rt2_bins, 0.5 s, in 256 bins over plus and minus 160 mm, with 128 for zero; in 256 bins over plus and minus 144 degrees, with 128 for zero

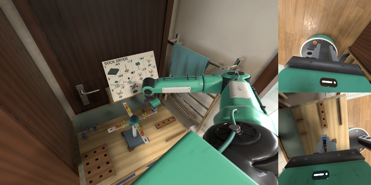R 469 -447 1059, -5 -24 -97, -98 19 1, 11. L 5 401 704, 0 0 -100, 100 3 0, 30. Base. Head -38 42. Camera 118 -53 1658, 59 -46 -66, -61 -79 0

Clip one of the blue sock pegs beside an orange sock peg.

0 128 128 121 128 128 128 238 128 128 128 128 128 128 186 128 128 128 128 128
